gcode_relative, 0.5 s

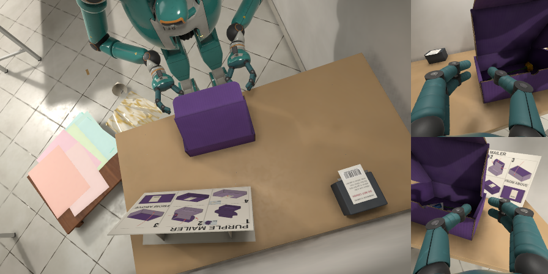R 392 -129 121, 99 14 -9, 16 -97 20, 30, tips 0 -24 145, 12 23 147, -12 23 146. L 407 142 124, 97 -21 -9, -23 -96 -18, 30, tips 0 24 146, 12 -23 146, -12 -23 146. Base. Camera 894 31 1022, -35 -8 -93, 27 95 -18

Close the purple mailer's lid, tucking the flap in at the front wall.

T1 G91 G1 X-1.0 Y1.4 Z0.0 A-0.2 B0.2 C0.5 S31.8
T1 M100 (thumb) 0.0 -2.4 0.1
T1 M100 (index) 0.0 1.3 -0.1
T1 M100 (middle) 0.0 1.6 0.0
T2 G91 G1 X-0.3 Y2.2 Z0.1 A0.1 B0.9 C-0.1 S28.4
T2 M100 (thumb) 0.0 -2.1 0.0
T2 M100 (index) 0.0 2.0 -0.1
T2 M100 (middle) 0.0 1.6 -0.1
